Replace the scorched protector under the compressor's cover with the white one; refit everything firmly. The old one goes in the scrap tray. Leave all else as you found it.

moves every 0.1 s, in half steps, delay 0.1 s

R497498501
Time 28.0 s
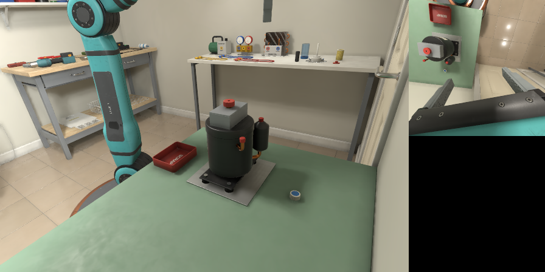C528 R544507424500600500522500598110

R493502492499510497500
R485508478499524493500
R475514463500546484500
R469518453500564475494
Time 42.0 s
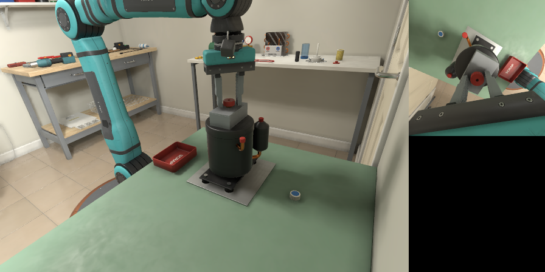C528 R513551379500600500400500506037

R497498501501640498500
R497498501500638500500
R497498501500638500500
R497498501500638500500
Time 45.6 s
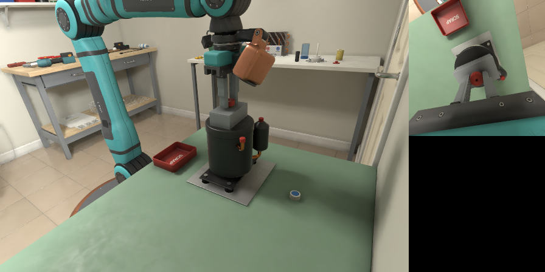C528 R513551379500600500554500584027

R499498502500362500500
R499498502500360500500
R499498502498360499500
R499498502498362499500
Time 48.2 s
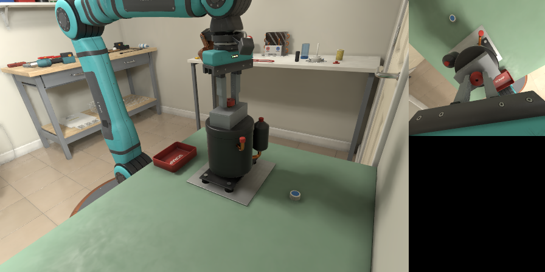C528 R513551379500600500416500446033

R499498502500582500500
R497498501500614500500
R498498499500628500500
R498498499500634500500
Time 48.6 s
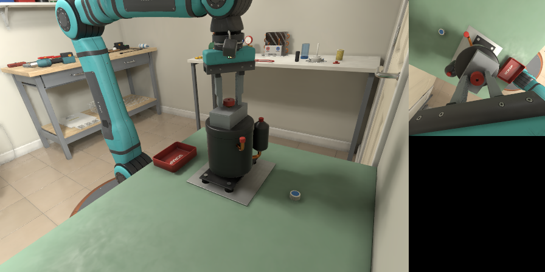C528 R513551379500600500400500501037

R497498501498638499500
R497498501498638499500
R497496501498638499500
R499498502500638500500
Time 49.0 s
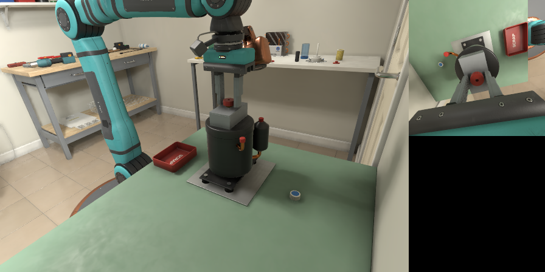C528 R513551379500600500433500574037

R499498502500638500500
R499498502500638500500
R497498501498638499500
R497498501498640499500
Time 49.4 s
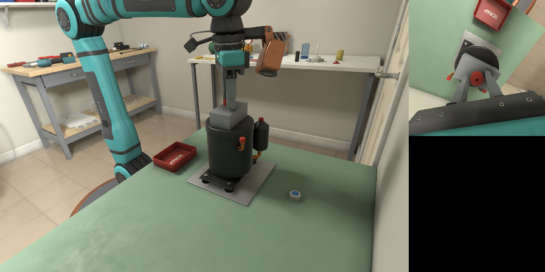C528 R513551379500600500510500600037

R497498501498638499500
R499498502500638500500
R499498502500638500500
R499498502500638500500
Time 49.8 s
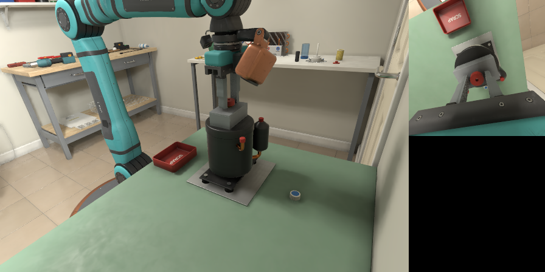C528 R513551379500600500580500559037

R497498501500638500500
R497498501500638500500
R497498501500638500500
R499498502499640502500
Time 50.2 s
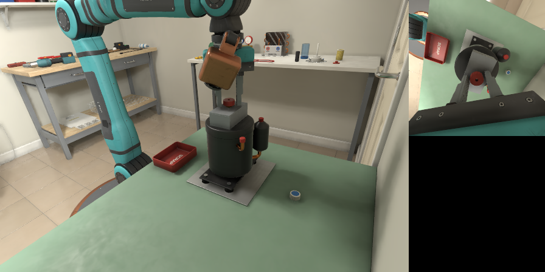C528 R513551379500600500598500480037

R499498502499640502500
R499498502500638500500
R497498501500638500500
R497498501500638500500
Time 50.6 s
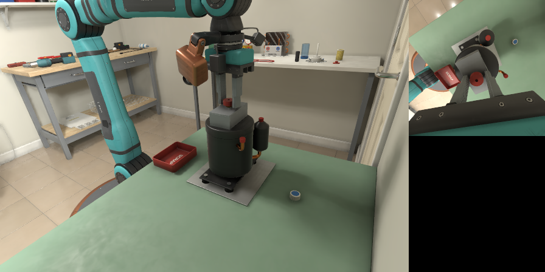C528 R513551379500600500551500414037

R499498502500636500484
R499498502500572500500
R499496502500482500500
R497496501502406501500
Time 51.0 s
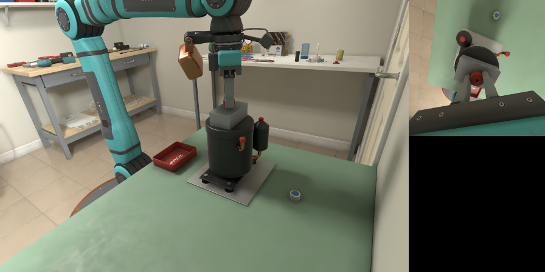C528 R513551379500600500505500400026

R497496501500372500500
R497496501500362500500
R497496501500362500500
R497496501500362500500
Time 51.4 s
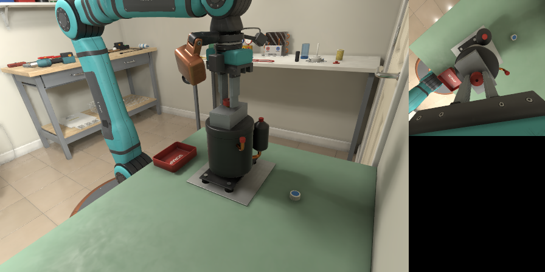C528 R513551379500600500575500434026

R498496499500362500500
R498494499500362500500
R498494499500362500500
R500494500500362500500
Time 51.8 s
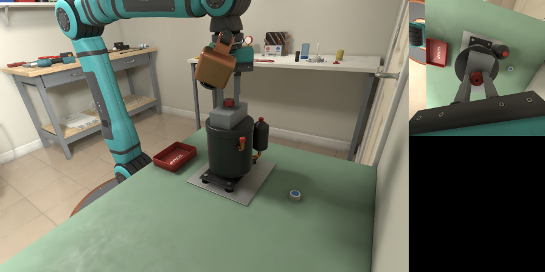C528 R513551379500600500599500511026

R500494500500360500500
R500494500500360500500
R500494500500362500500
R500494500500362500500
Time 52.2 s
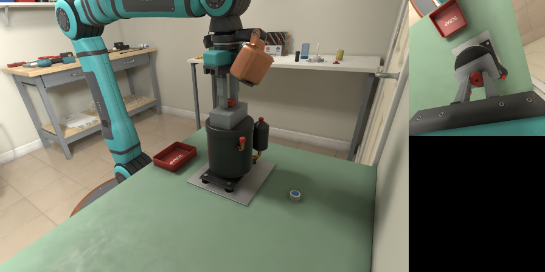C528 R513551379500600500559500581026

R500494500500362500500
R500494500500362500500
R500494500500362500500
R500492500500362500500
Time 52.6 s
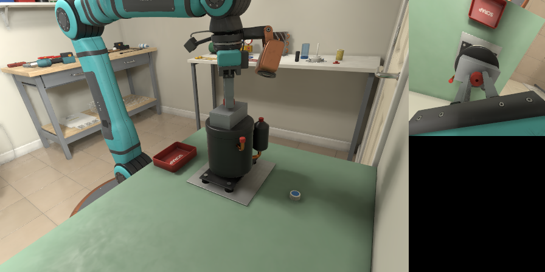C528 R513551379500600500480500598026

R500492500500360500500
R499492502500360500500
R499492502500362500500
R499492502500362500500
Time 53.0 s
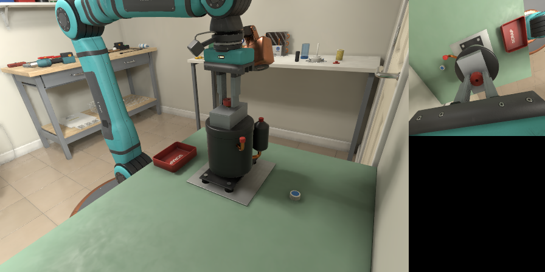C528 R513551379500600500414500550026

R499492502501362498500
R499492502501362498500
R499492502501362498500
R499492502500394500500
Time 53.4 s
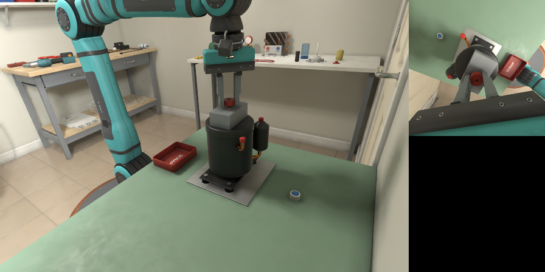C528 R513551379500600500405500470026

R499492502500440500500
hold
hold
hold
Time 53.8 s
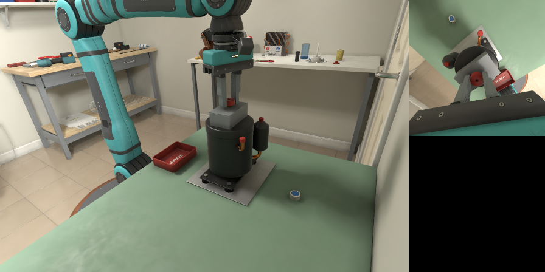C528 R513551379499600500416500446026

R499498502
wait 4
R499494502500546500510
R499492502500592500500
R497494501500626500500
R497496501500636500500
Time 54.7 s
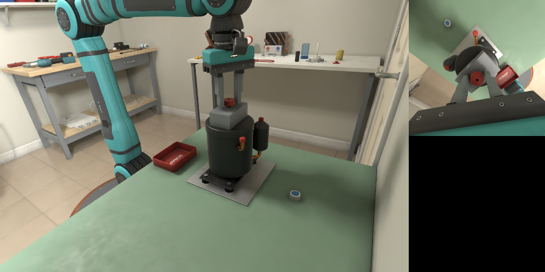C528 R513550379499600500403499476036

R497498501498638499500
R497498501498638499500
R497498501498638499500
R497498501501638498500
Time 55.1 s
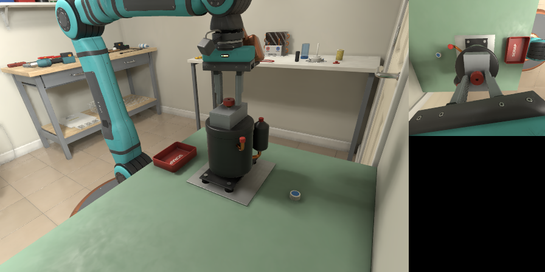C528 R513550379500600500417500555036

R499498502501638498500
R499498502500638500500
R499500502500638500500
R497500501500640500500
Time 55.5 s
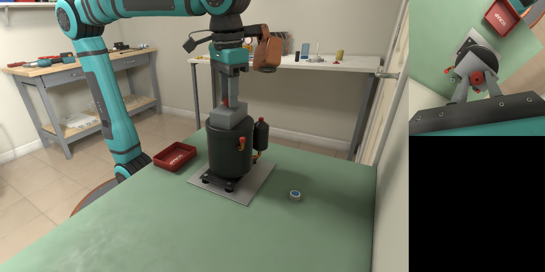C528 R513550379500600500485500599036

R497500501498640499500
R497498501499638502500
R499498502499638502500
R499498502500638500500
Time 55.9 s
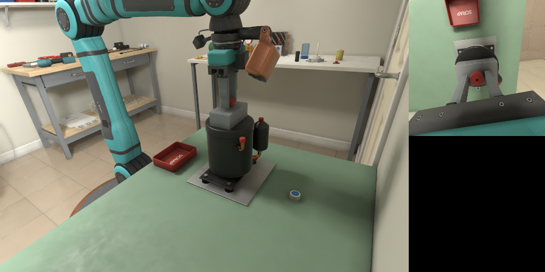C528 R513550379500600500563500577036

R499498502500638500500
R497498501500638500500
R497498501500638500500
R499498502499638502500
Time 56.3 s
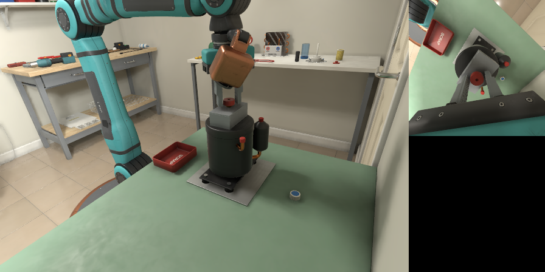C528 R513550379500600500600500505036

R499498502499638502500
R500500500500638500500
R498500499500638500500
R497498501500638500500
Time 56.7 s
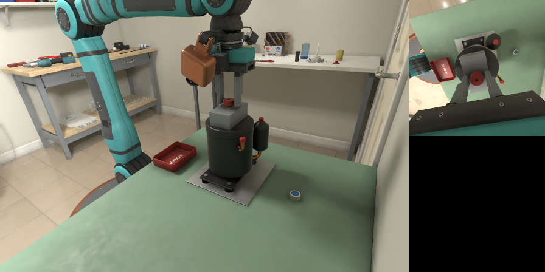C528 R513550379500600500571500429036

R497498501500638500500
R499498502500624500485
R499498502500546500500
R499498502500458500500
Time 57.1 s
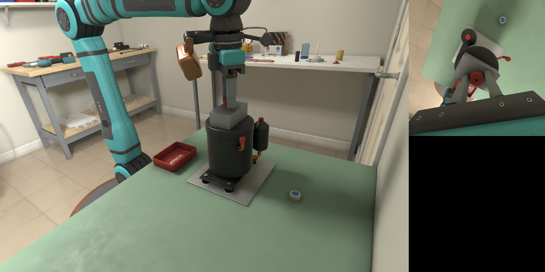C528 R513550379500600500501500400027

R497498501500392500500
R497498501500368500500
R497498501500362500494
R497496501500362500500
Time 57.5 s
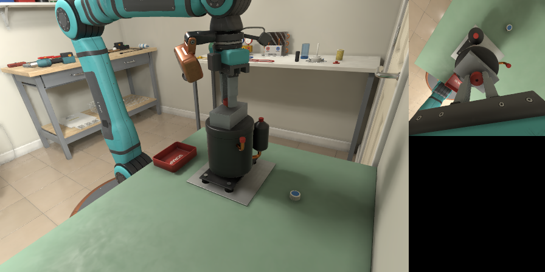C528 R513550379500600500556500417026

R497496501500362500500
R497496501500362500500
R498496499500362500500
R498496499500360500500
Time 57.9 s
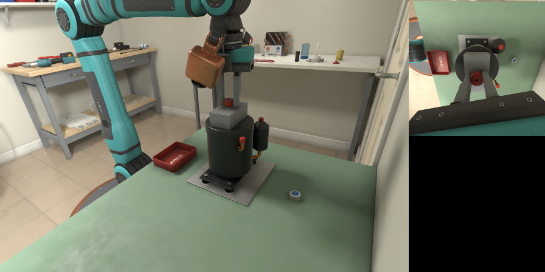C528 R513550379500600500599500486026

R498496499500360500500
R500496500500362500500
R500496500500362500500
R500496500500362500500
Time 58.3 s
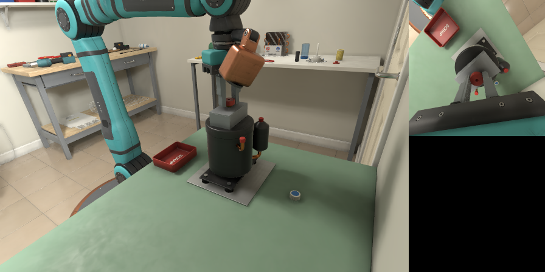C528 R513550379500600500577500564026

R500494500500362500500
R500494500500362500500
R500494500498362499500
R500494500498360499500
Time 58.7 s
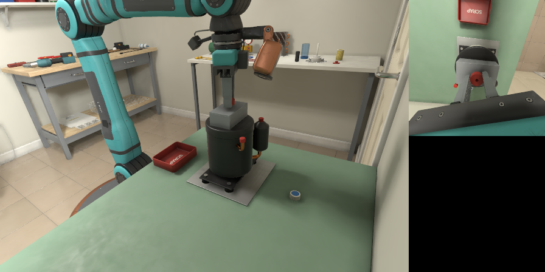C528 R513550379500600500505500600026

R500494500500360500500
R499494502500362500500
R499494502501362498500
R499494502501362498500
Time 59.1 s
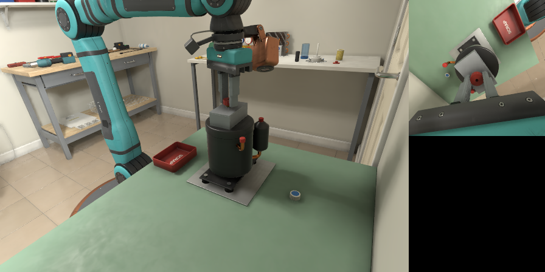C528 R513550379500600500429500570026

R499494502501362498500
R499494502501362498500
R497494501500362500500
R498496499500368500500
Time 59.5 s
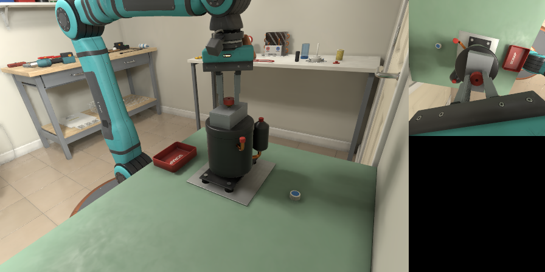C528 R513550379500600501400500495026

R498498499500408500500
R499498502500452500500
hold
hold
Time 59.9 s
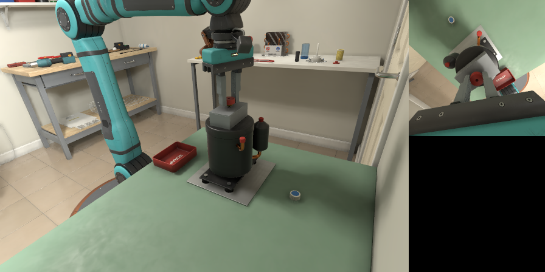C528 R513550379500600501416500446026

hold
hold
hold
R497496501
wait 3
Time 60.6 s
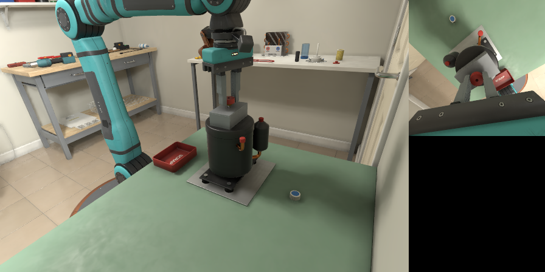C528 R513549379500600500416500446026

R496480503
R495462504
R494456515499504497500
R490466529497510494500
R485486556493522484500
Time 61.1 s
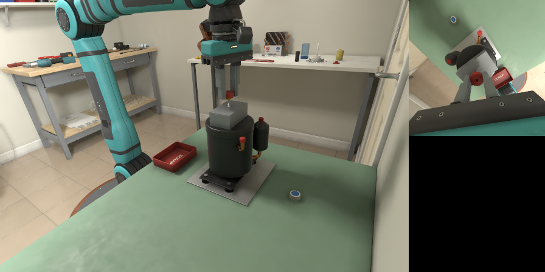C528 R513544381501600500415501447026

R478502580488534473500
R475520598489546462500
R474536607493556455500
R472556606503564463500
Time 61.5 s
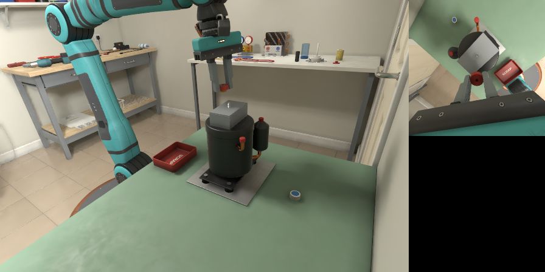C528 R509545394516598492407512466026

R473570602515568474500
R474588586523570483500
R479604571527572488500
R479616553526572499500
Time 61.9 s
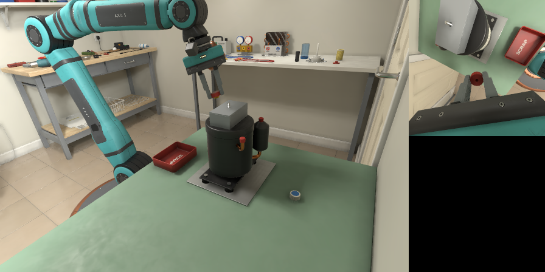C528 R505558410527596490404528507026

R483624539525570509500
R485626523525564525500
R485626514523558536500
R488616509519548536500
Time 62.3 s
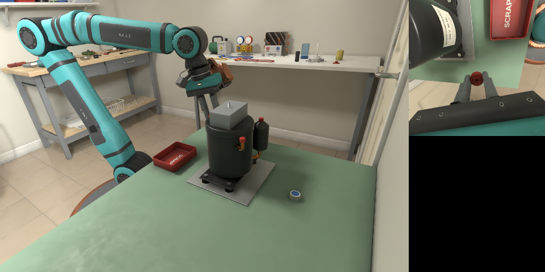C528 R502579417517598495414517549026

R492602507512536527500
R494578503505522516500
R496558500
R497540501
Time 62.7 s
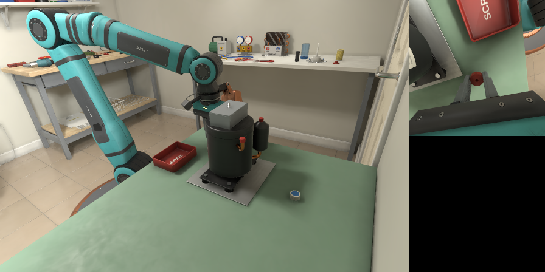C528 R501597418500600500425500566026

R497526501
R499514502
hold
R500500500
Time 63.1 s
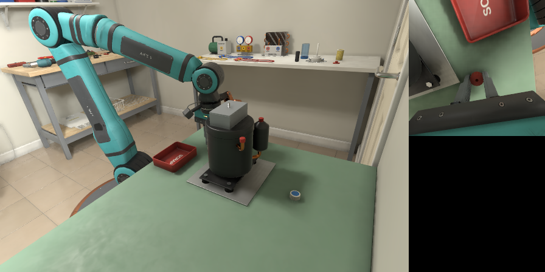C528 R501601418500600500425500567026

hold
R498500499501500498500
hold
hold
R500500500500500500518
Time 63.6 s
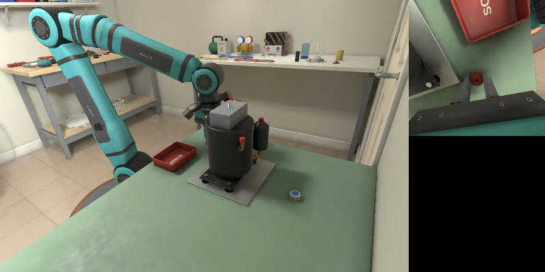C528 R501601418500600500425500567026

hold
hold
R497498501
R497494501
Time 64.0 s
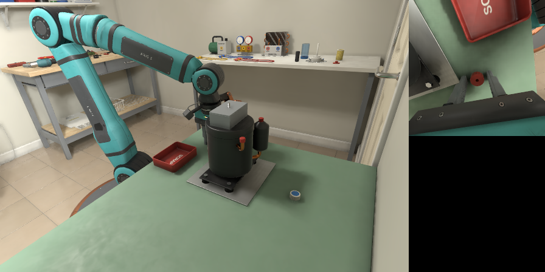C528 R501602418500600500425500567044

R497476501
R498452499
R500428500497504496500
R500410500498512492500
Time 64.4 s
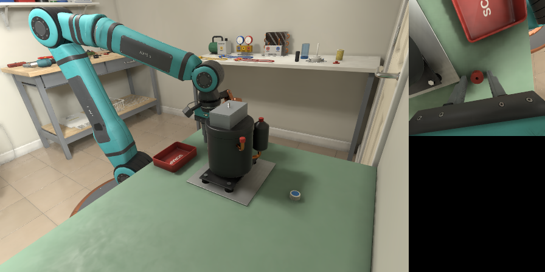C528 R501597418500600500425500567044

R505390498495530476500
R507376495494546462519
R508364493497562457500
R509360489502572460539
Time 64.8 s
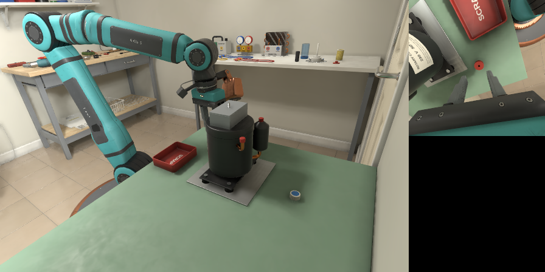C528 R502578417515599496441512579059

R510364478510580471500
R511370465515584481522
R516386438518586489500
R523406414517586494503
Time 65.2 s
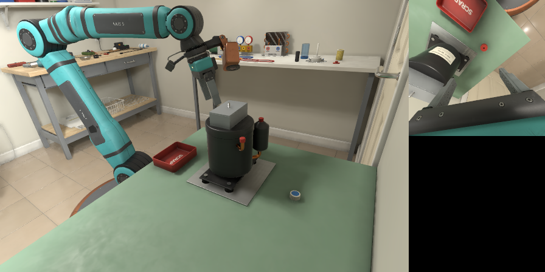C528 R504555413528596491486514598107

R530434390515582497500
R532460378513578498500
R534484375508568498500
R532502382506556497500
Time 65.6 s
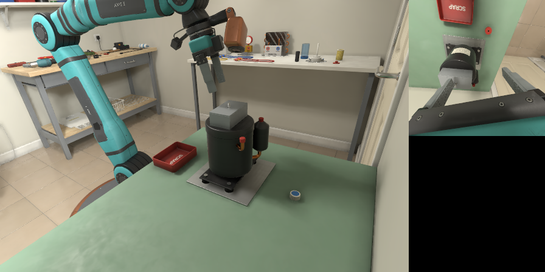C528 R509544395525596487535504594110

R525520411503540495500
R516532438501524494500
R506546469499512497500
R501554487
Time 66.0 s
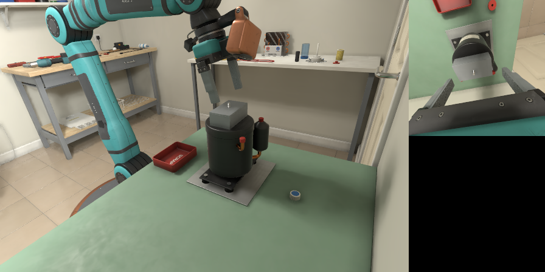C528 R513547380524596484555500583110

R499554497
R498548499
R499530502
hold
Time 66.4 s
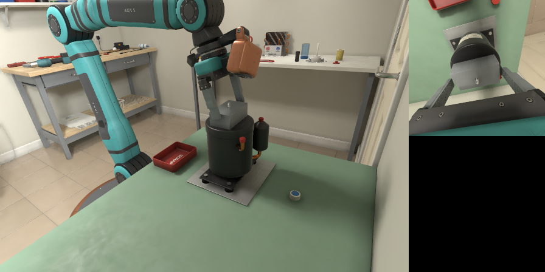C528 R514556379524596483556500583110

hold
hold
R498498499500500500480
hold
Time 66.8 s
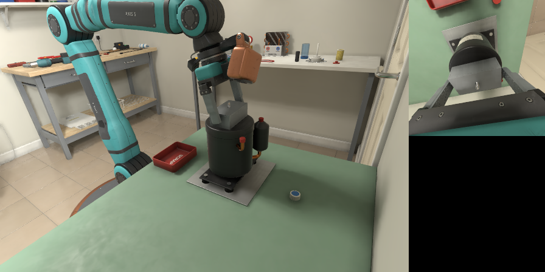C528 R514557379524596483556500583110

hold
hold
R497494501
R497480501501500498494
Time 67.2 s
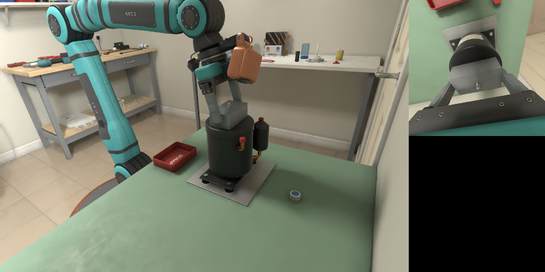C528 R514557379524596483556500583095

R497460501
R499444502
R499436502
R497438501
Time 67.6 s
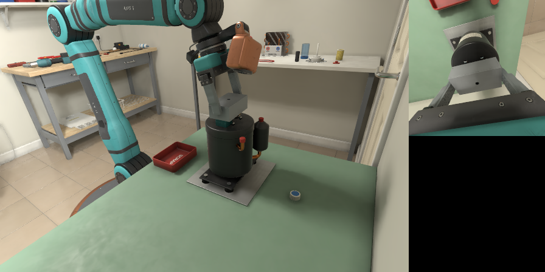C528 R514549379525595484556500583095

R491442495500502500500
R474452481500506500500
R453466462500510500500
R429480442499516502500
